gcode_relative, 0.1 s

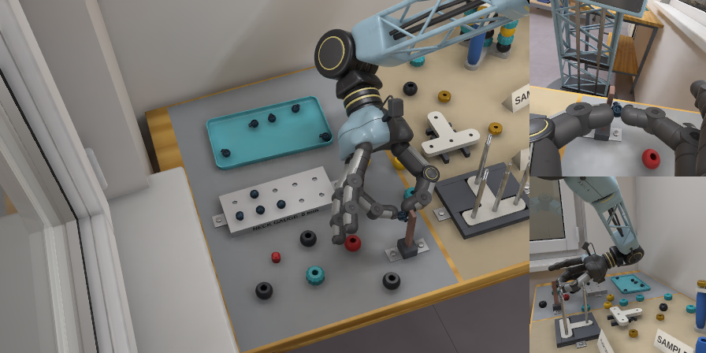R 501 208 866, -94 -5 -34, -11 98 15, 7, tips 0 -17 158, 30 95 176, 0 14 160, -30 95 176. Base. Camera -47 462 1715, 62 -6 -78, -19 -98 -8

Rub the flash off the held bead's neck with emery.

G91 G1 X-0.3 Y-0.5 Z1.8 A0.0 B0.0 C0.0 S0.0
